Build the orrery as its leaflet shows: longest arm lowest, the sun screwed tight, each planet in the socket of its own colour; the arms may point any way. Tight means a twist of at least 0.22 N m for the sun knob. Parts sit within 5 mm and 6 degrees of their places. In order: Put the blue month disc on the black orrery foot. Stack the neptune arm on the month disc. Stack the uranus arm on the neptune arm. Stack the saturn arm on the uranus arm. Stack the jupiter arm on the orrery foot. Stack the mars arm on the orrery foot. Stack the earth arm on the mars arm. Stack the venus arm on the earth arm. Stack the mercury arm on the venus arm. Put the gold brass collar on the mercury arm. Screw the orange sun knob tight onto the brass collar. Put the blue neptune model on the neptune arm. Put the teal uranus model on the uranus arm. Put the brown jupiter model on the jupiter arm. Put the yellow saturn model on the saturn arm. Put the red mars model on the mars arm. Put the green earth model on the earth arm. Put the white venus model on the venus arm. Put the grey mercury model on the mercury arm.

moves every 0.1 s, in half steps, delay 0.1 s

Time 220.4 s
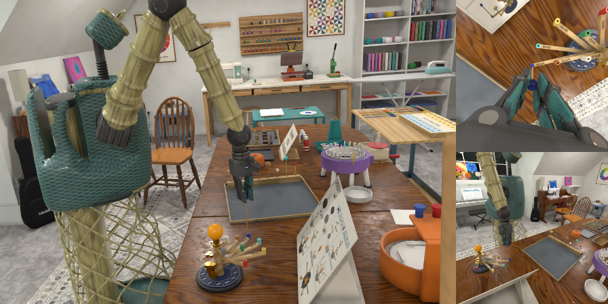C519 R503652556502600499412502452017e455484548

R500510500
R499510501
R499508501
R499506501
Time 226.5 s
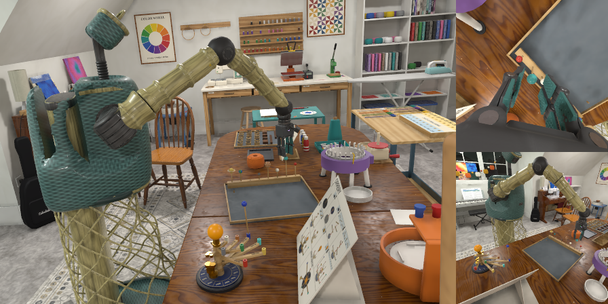C519 R561665697500600500417500444039e490530638

R497526500500498500500
hold
hold
R500500500500500500461
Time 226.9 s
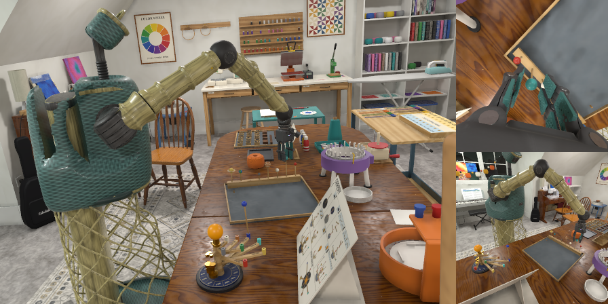C519 R561668697500600500418500443039e491532638

hold
hold
hold
hold
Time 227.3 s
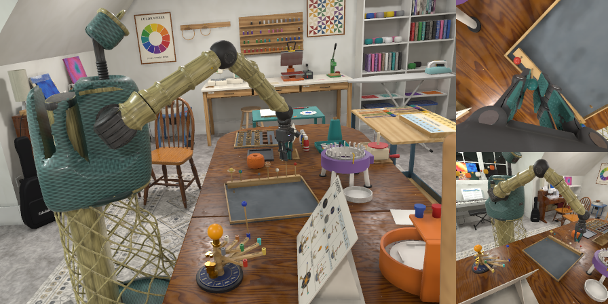C519 R561668697500600500418500443018e491532638

hold
R500490500
R500474500
R499450499
R497438494e485458478
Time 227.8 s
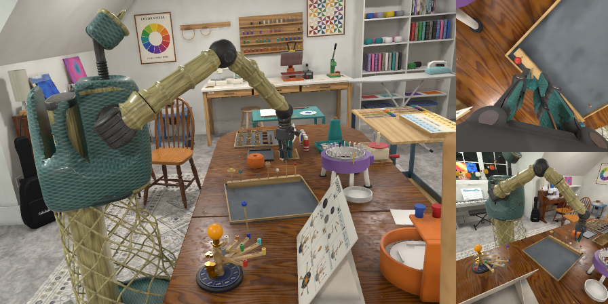C519 R561664697500600500418500443018e490528637

R492448479
R488470457
R480486430
R473494411
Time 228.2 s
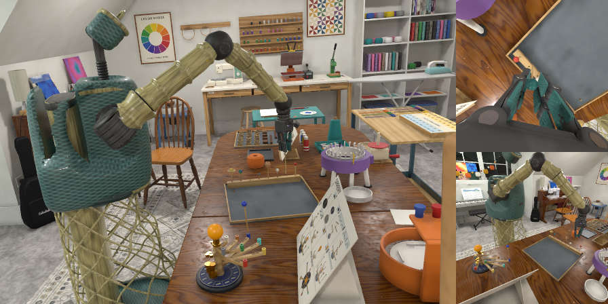C519 R559654690500600500418500443018e487518630

R469496401
R469498398499498501500e491454430
R468498395
R468498395499498501500
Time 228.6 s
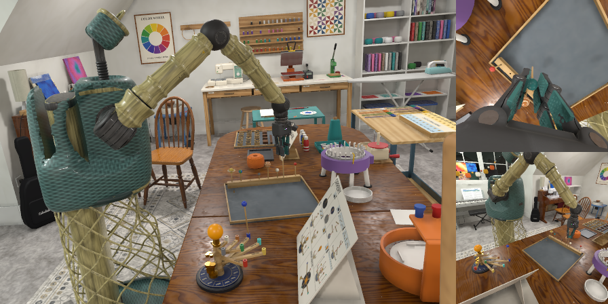C519 R551653666500600500418500442018e485508615

R469496398
R469496398499498501500
R470498397e485468427
R470498397e482470424
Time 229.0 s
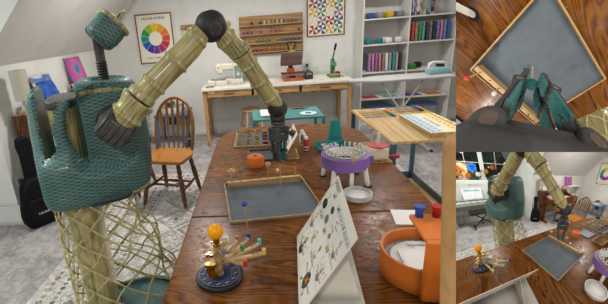C519 R545652646500600500419500441018e482501601

R468498395500498500500
R467498397
R469496398499498501500
R469498398
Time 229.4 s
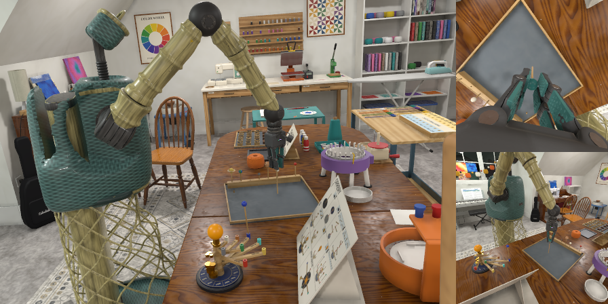C519 R539651623500600501420501441018e477495585

R470498397e474478428
R470496397e471480425
R469496398497498500500e468482428
R469498398e466484431
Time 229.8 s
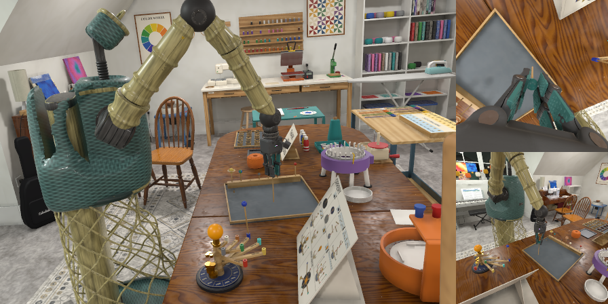C519 R531650598500600500420500440018e472492568

R469498398500498500500e464484432
R469498398500498500500e461486430
R469496398e460490428
R470496397e459492430
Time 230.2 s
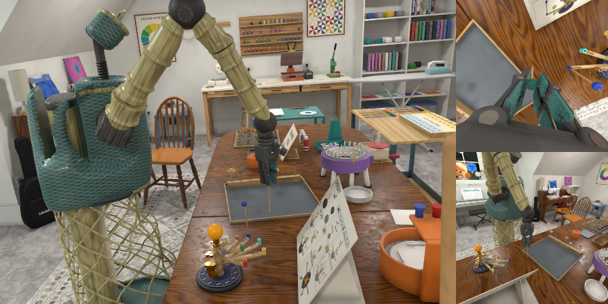C519 R525649578500600501421501439018e464490552

R470498397499498501500e456492433
R470498397e453496433
R469496398497498500500e452496434
R470496402e452498437
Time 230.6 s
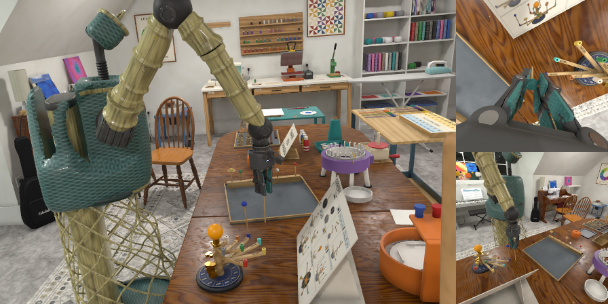C519 R518648553500600501422501437018e454489536

R475502420
R482506443
R493512469
R498516487
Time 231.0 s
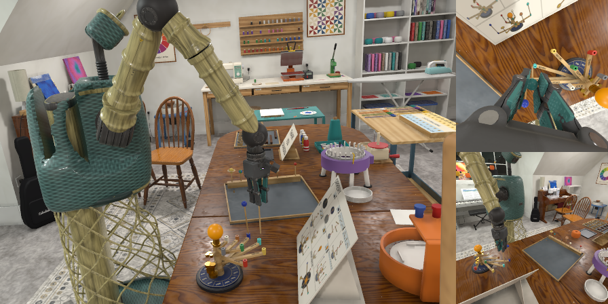C519 R513649540500600501422500437018e449490528

R500512497
hold
hold
hold
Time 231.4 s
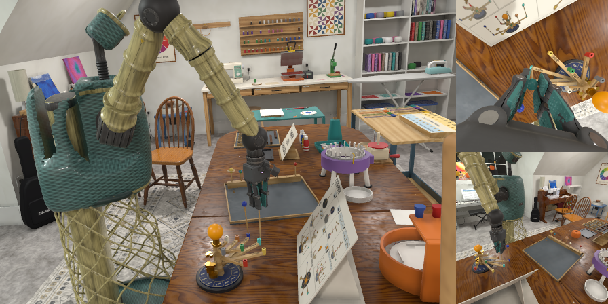C519 R513650539500600500422500437018e451491528

hold
hold
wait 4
R496504504
R493506507501500499500
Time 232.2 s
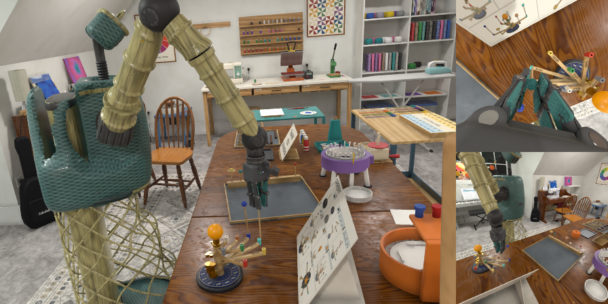C519 R513651539500600500422500437018e451491528

R492506509
R493504507
R496506504
R499508501
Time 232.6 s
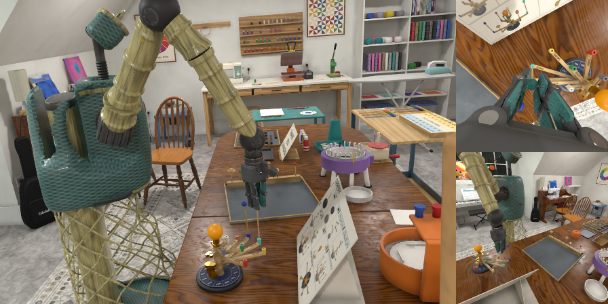C519 R512652540501600501422501437018e451491529

R500510500
R500510500
R500508500
R499506501
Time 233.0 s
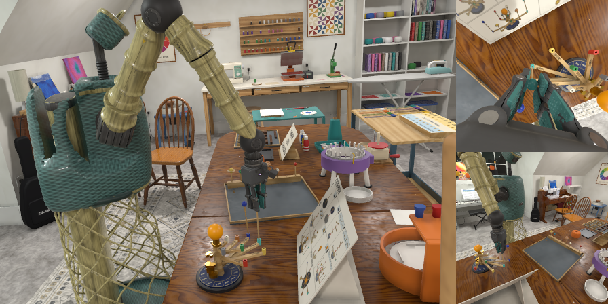C519 R512653540501600501422501437018e452492529

R499504501
hold
hold
R500510500
R500518503
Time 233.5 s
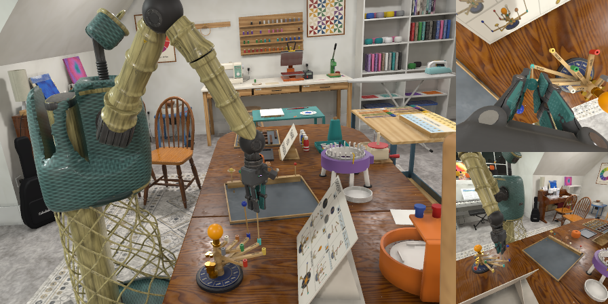C519 R512654540501600501422501437018e453492529

R500520503
R500516500500498500516
R500510500
R499504501
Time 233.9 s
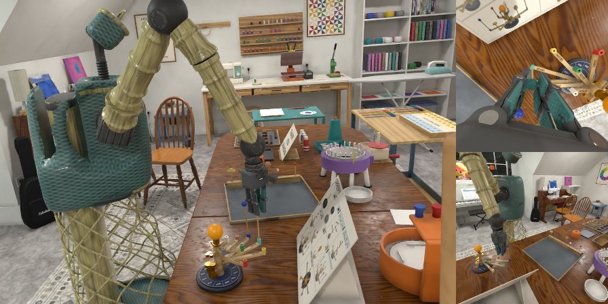C519 R512658540501600501423501437034e456494530

hold
hold
hold
hold
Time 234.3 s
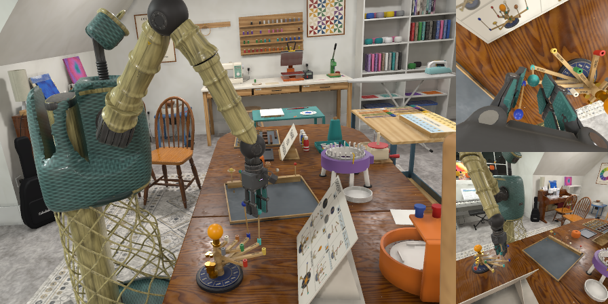C519 R512658540501600501423501437034e456494530

R500488500e478492488
R500472503500500500514
R499460507
R501456520500502500500
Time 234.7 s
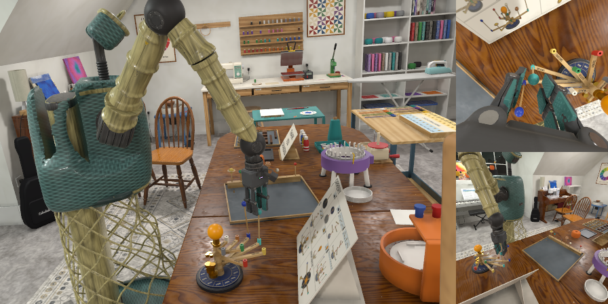C519 R512653540501600501423501437045e451491529

R506470544
R510490569
R515504590e532492557
R519508604500502500500e540494566
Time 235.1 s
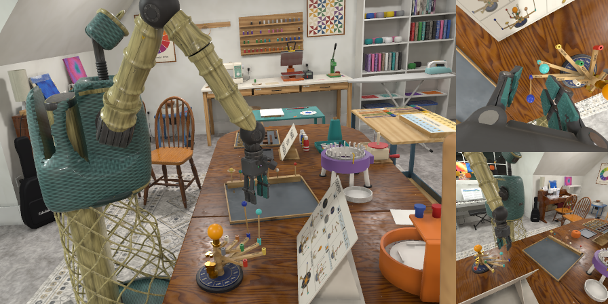C519 R514648552501600501422501437048e454488538

R518508608
R516508610
R518508611501502501500
R518508608e529502570
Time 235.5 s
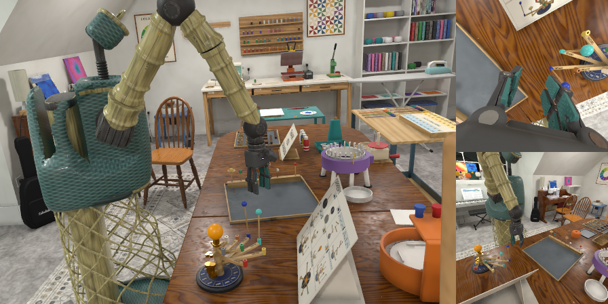C519 R517650575501600500421500438048e463487557

R519508607e524504568
R518508608501502499500e523504570
R519506610
R519508610
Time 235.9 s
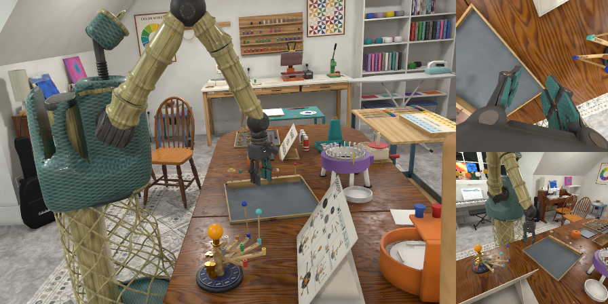C519 R521651599500600500420500440048e470489574

R518508608503502500500
R518508608
R518506608500502500500e514514567
R519506610
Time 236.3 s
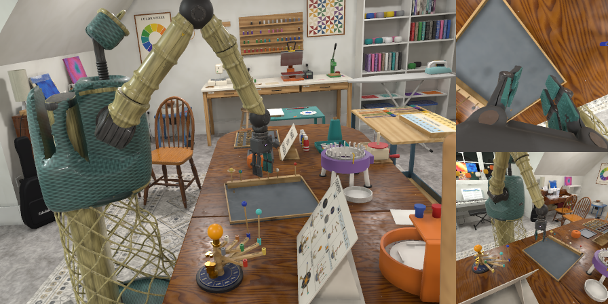C519 R526653625500600500420500441048e474492592

R520508608
R520508608501502499500
R519508607
R518508608503502500500e510522560
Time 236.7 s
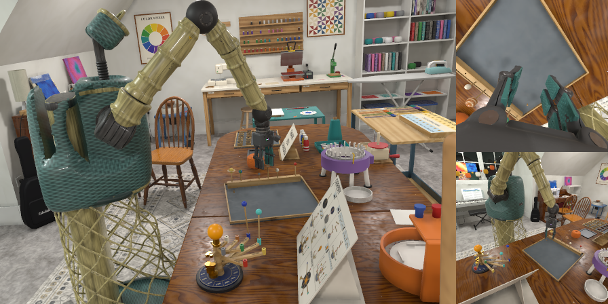C519 R529654646500600499419500441048e476497609

R518508608e510526558
R519508607501502499500e506528562
R518508608
R518508608
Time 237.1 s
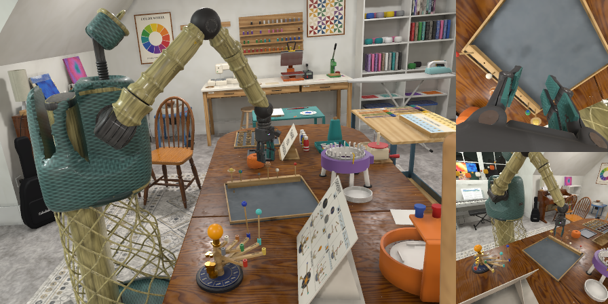C519 R533655670500600500418500443048e478503623

R517510603500502500500
R515514593
R512528570e510536539
R508540545
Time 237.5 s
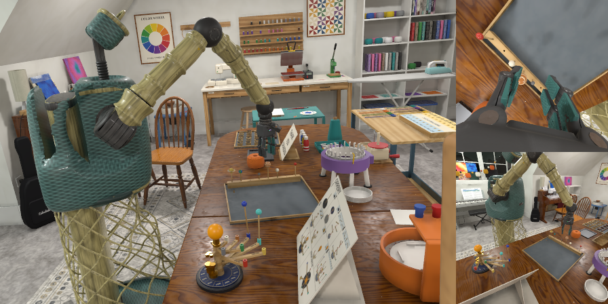C519 R537658691499600499418499443048e479512636

R505538521
R500528506
R499514501
R499506499
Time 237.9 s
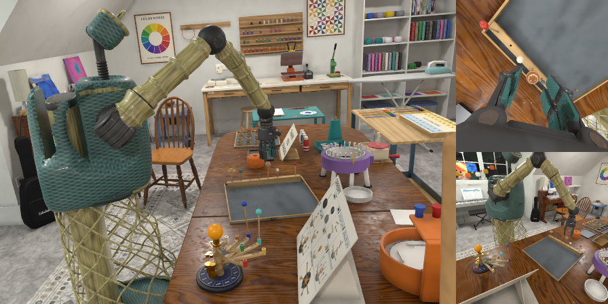C519 R537665695500600500418500443048e481517639

hold
hold
hold
R497514500
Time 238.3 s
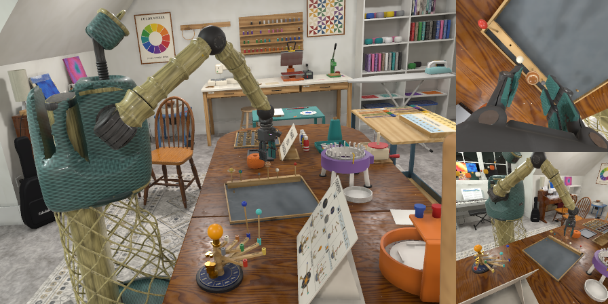C519 R537665695500600500418500443048e481517639

R497528500
R497536500
R499538499
R499534499
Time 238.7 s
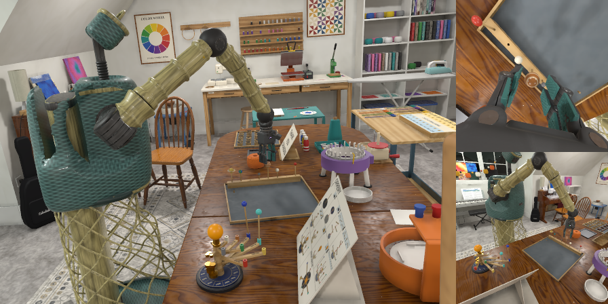C519 R537671695500600500418500443048e483521641

R500524500
R500512500
R499506501
hold
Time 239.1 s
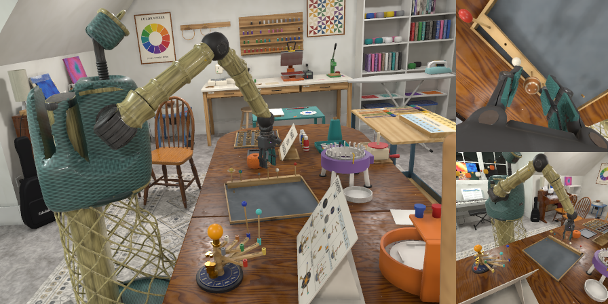C519 R537675695500600500418500443048e484523642

R500502500500502500460
R499502499500502500460
R499502499500500500460
R499502501500500500470
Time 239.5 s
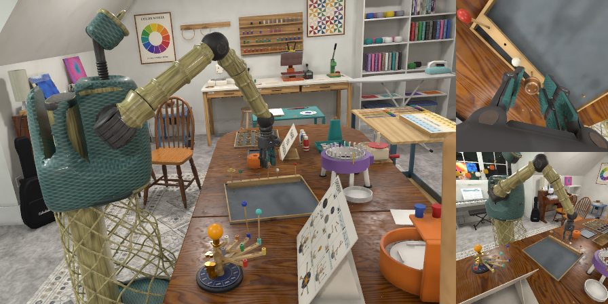C519 R537675695500600500417500444029e484523643

hold
hold
hold
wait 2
R500488500
